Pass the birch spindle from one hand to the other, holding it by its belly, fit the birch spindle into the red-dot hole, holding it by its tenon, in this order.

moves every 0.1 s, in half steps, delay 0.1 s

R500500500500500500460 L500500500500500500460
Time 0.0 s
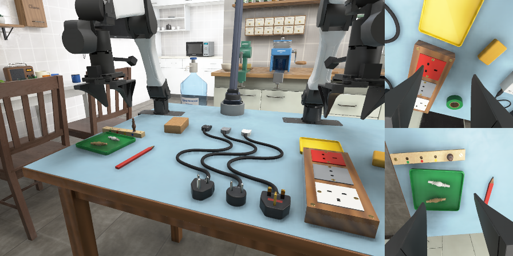C519 R445540423501600501597499474075 L588540385499600501597501474075

R497502497500504500460 L493502498497500503460
R493506492500510500460 L479504494493502504467
R488510489498520501481 L456512485485506507500
R484512487500530503500 L425518478475512511500
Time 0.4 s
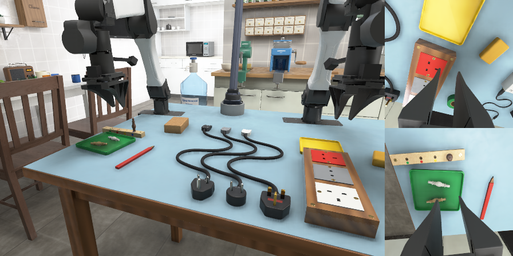C519 R445540423501600502596499472029 L586540384498600499596501473026

R481514484500540503500 L400520473468518515500
R480516483500544503500 L383518472462520520500
R479518481500548503500 L371516474463520524500
R479518481500550503500 L367512480463520527500
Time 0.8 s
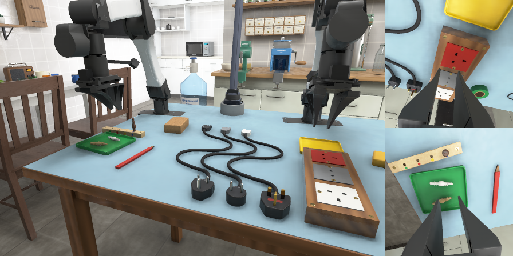C519 R443542421501600502587500451029 L570545379489598481593503463026

R479518481500550503500 L363508489465522527500
R479518481500550503500 L362502500464522529500
R478520484501550502500 L363496510467522532500
R478520484501552502500 L361490520468524533500
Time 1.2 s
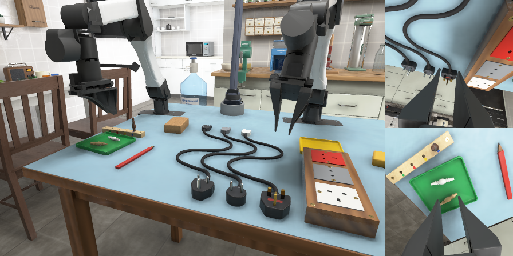C519 R440545419500600502570501428029 L547547376472589464587508451026

R478522487501552502500 L362484530471524533500
R480524489501550502500 L364476541472524535500
R482526492504550502500 L367470554473524536500
R482530494506550500500 L371464562476524537500
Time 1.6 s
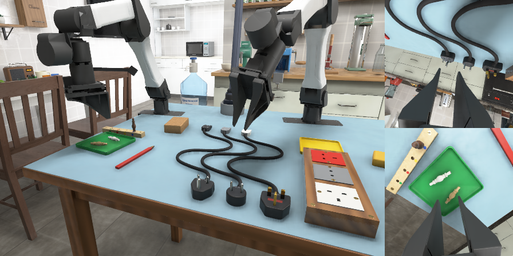C519 R438547417500600501546501411029 L524545380451574455577513437026

R482530494506550500500 L379460571477524538500
R479528491506550500500 L385456578479526540500
R479526491504550502500 L394452589482526540500
R478526490504550502500 L399446598483526541500
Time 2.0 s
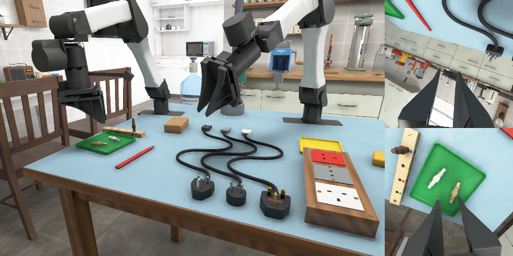C519 R435550415501600503518503402029 L504540391430556455563519425026

R481530490504550502500 L410442607483526541500
R481534493503550500500 L420440612486528542500
R482536494501548502500 L432440611487526540500
R485536495500542503500 L445442608490524538500
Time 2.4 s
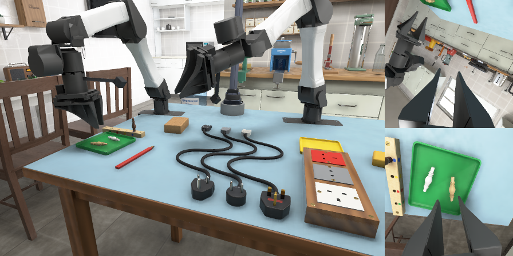C519 R432553413501600503490503401029 L488532408413534463546524415026

R492530497498532501500 L461450592493520532500
R494522500498522501500 L475460569496516522500
R494510500497514503500 L487472543497510515500
L495482525
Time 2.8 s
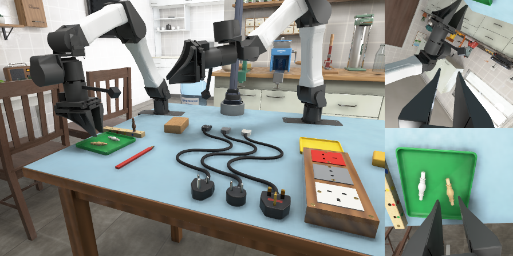C519 R431559412501600503473504404029 L482525422406518472533527409026

hold
hold
R496494501
R497498500
R499506498498502504500
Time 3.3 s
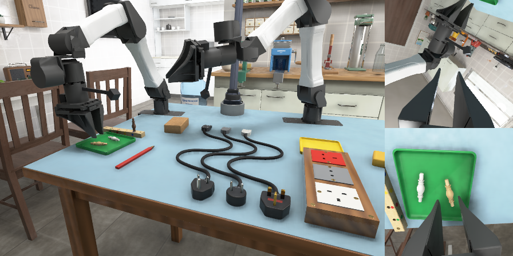C519 R431559412501600503471503404029 L481525423405517472531527409026

R502516499497502505500
R503526497498500507500
R506526498498500507500
R507520496498498507500
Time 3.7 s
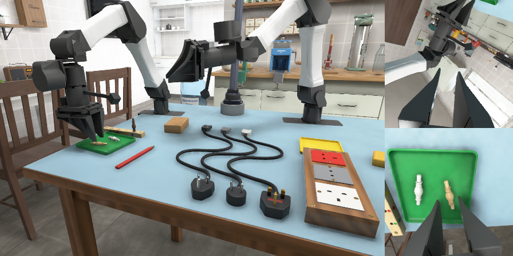C519 R432563412499600503471503404029 L481525423405517472531527409026

hold
hold
hold
R502500499498500501500
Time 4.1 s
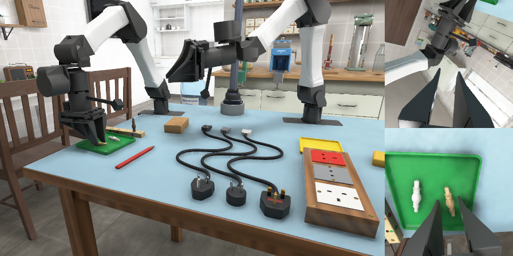C519 R432565412497600503471502404029 L481525423405517472531527409026

R502502499
hold
R502500499
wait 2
R502498499498500501471
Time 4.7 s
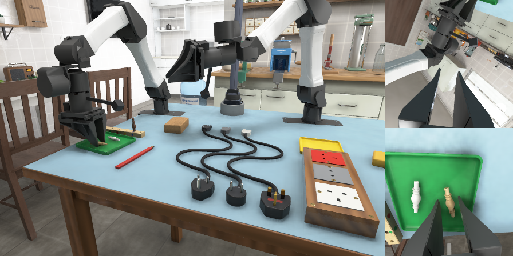C519 R432566412497600502471501404029 L481525423405517472531527409026

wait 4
R502496499
R500492497
R500482494497500503500
R499466493496500501500
R502448493493502498500
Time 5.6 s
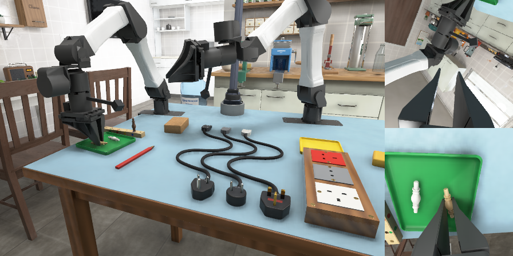C519 R432566412497600502471502404011 L481525423405517472531527409026

R506434495491504492500
R518434500486506483500
R527440503482510476500
R534446505478512469500
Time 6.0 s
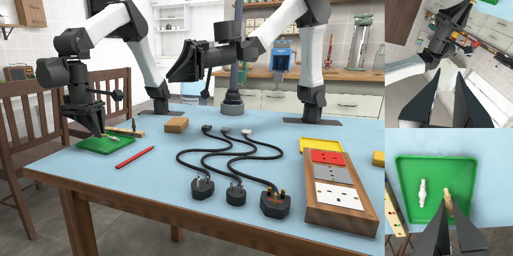C519 R434559412502600500470501405011 L481525423405517472531527409026

R542454512476512463500
R547458515475512458500
R546458513475512458500
R546456510473512460500
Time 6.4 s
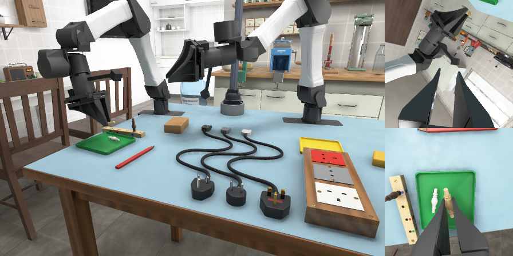C519 R440552413522597487464495407011 L481525423405517472531527409026

R546456510472512458500
R547454512472512458500
R546454513472512458500 L501488507
R543452513472514458500 L501492507500502503500
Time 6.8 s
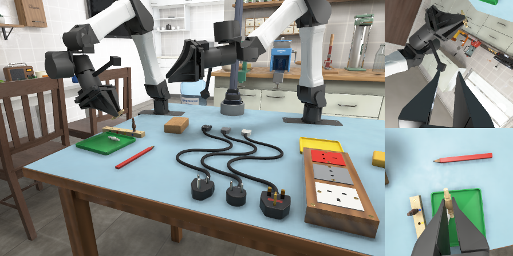C519 R448545415543586471456492410011 L481525423405517472531527409026

R542452514472512458500 L498498507
R542452514473512460500 L490502504500500503500
R542452514473512460500 L477508501498500504500
R538454517474510461500 L465520499497500503500
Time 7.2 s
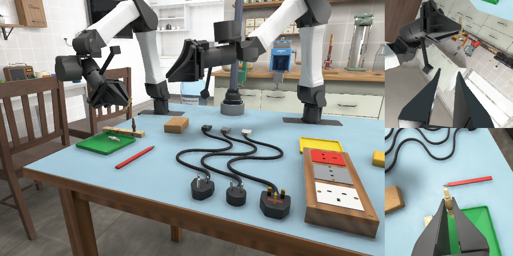C519 R456538418559567456448490415011 L481524423405516472531527409026

R536458517476510463500 L454528495
R529466515481506472500 L455520494497500500500
R522474513487504479500 L464510495497500500500
R512482508492502488500 L475498495498500501500
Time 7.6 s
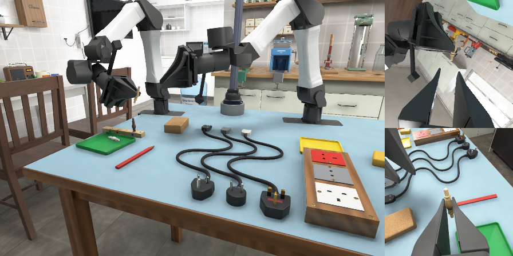C519 R462532420569548445442492419011 L475529423405517472531526409026

hold
hold
hold
L487504498499500498500
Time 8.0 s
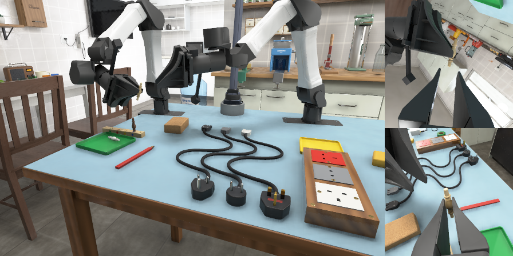C519 R463530421571543444441492420011 L473528422405516472531526409026

L479504494499500496500
L468502491498500491500
L458500486496498490500
L456500483495498488500
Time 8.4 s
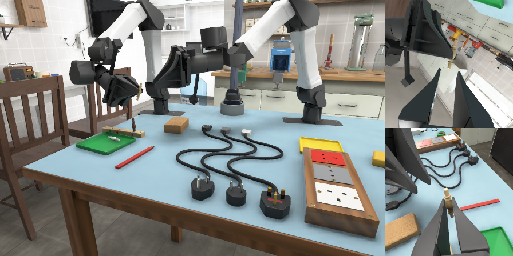C519 R463530421571543444441492420011 L471528421405517472531525408026

L456502483494500487500
L464504486495500488500
L472506490496500490500
L483506493
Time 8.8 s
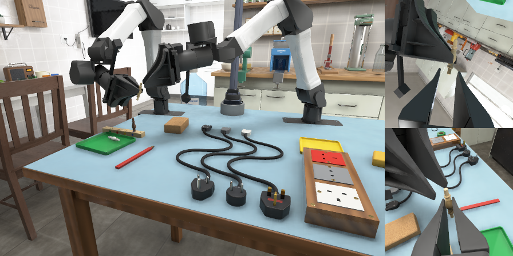C519 R463530421571543444441492420011 L464527418407522472533521408026

hold
hold
hold
L496504498
L495502497
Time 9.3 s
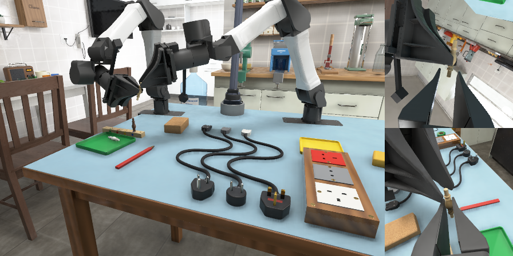C519 R463530421571543444441492420011 L462527418407523472533520408026

L496502498499498498500
L496502498
hold
L496502498
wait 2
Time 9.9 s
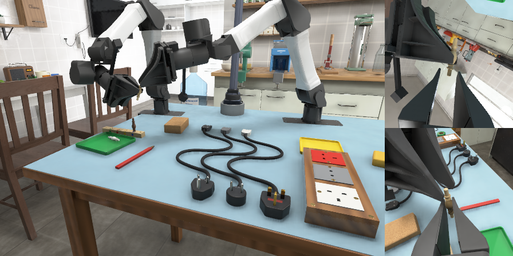C519 R463530421571543444441492420011 L462527417407523471534520408026

L497502497500498500474
hold
hold
hold
hold
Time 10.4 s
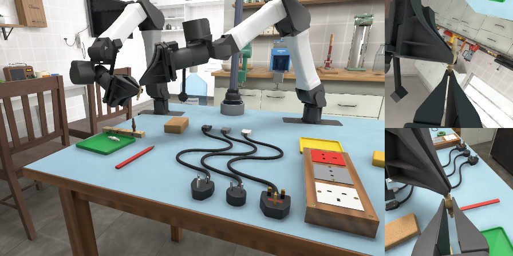C519 R463530421571543444441492420011 L462527417407523471534520408004

hold
R498492501496500498529
R494490502
R484486509497500500500 L496504498499500498500
R466484516 L493506501
R440480528500502506500 L484512509498500494500
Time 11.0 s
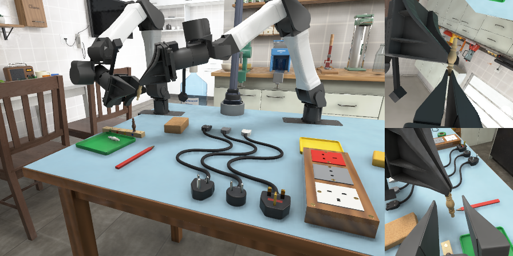C519 R463530422571543444441492420040 L462527417407523471534520408004

R419482538501504510500 L469520516495498488500
R399494545503506521500 L444532536493498480500
R385508547505508530500 L421544552489498472500
R373524549506508540500 L404556567487500466500
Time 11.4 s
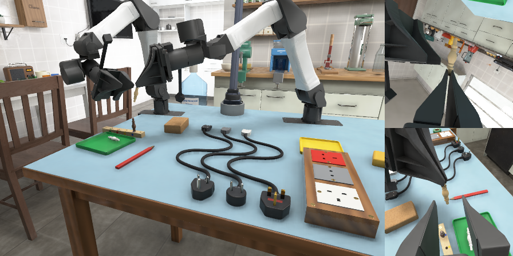C519 R451527427567547442440489421040 L458529419409527470535516408004

R369532547507510542500 L401564572484500463500
R382534541507510539500 L417570569486500465500
R403528534506508532500 L439576561487500469500
R433520524504506523500 L464582541493500477500
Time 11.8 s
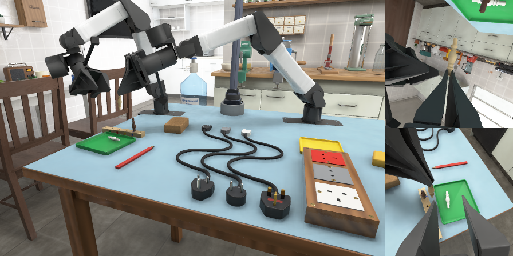C519 R430531435551562440440477424040 L442537430415542467538502407004

R458514513 L481578524498500486500
L491562511502500493500
L496548501
hold
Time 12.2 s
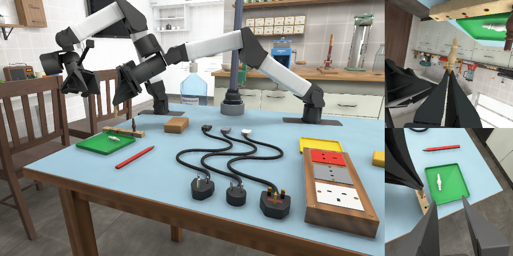C519 R423533437544567440440472425040 L437547434420549466537497407004

hold
hold
hold
L507542496501498492500
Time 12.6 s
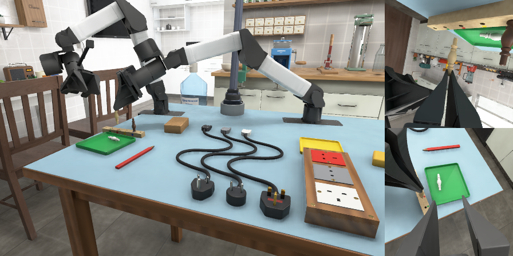C519 R423533437544567440440472425040 L437548435419548466537497407004

L510550494498498489500
L513552494498498486500
L515548493495498485500
L513540497497498487500
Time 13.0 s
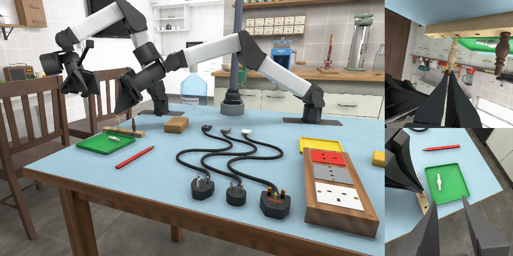C519 R423533437544567440440472425040 L438552434421551465537495407004

L510538494
L510544494
L510550496498500489500
L510560496
L510568499500500487500
L520586499501500480500
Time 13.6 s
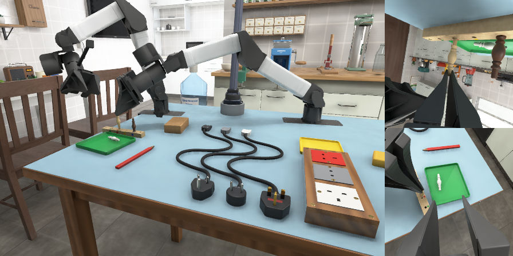C519 R423533437544567440440472425040 L438553434421551465537494407004

L530602504503500473500
L534606502502500472500
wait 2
L526582506503500476500
L519562510503502482500
L517554507504502483500
L513550509504502486500
L510554515
L510564515
L517580517506504482500
L527596519506504476500
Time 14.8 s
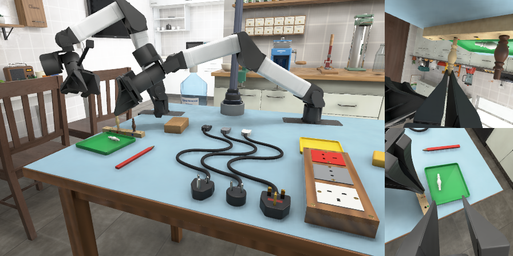C519 R423533437544567440440472425040 L437553435421550465537494407004

L527600519507504475500
L529602518
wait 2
L525578513504502478500
L521558509503502482500
L519550507504500483500
L515548508503500485500
L515552511504502486500
L515560511
L522580513504502480500
L530596514505502475500
L530598514505502472500
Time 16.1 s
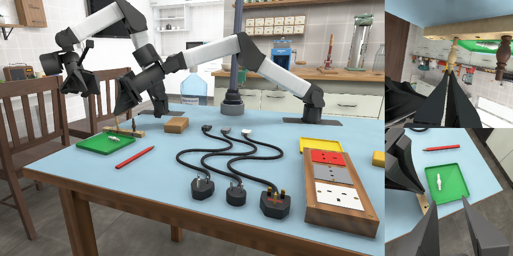C519 R423533437544567440440472425040 L437553435421550465537495407004

hold
hold
L533598514
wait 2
L529586512505502475500
L525568510504500478500
L519538507503498485500
L515508505502498490500
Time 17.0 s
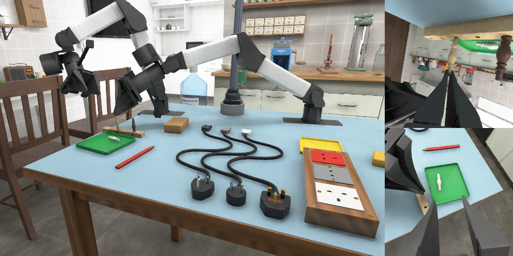C519 R423533437544567440440472425040 L437553435421550465537494407004

L513492502502498493500
L510480502500498494500
L505478503
L500474503500498503500
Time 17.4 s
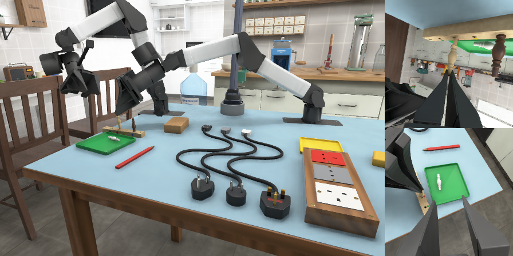C519 R423533437544567440440472425040 L438553435423554465538494408004

L497478503
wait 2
L500500503
L498506501500496500500
L498510501
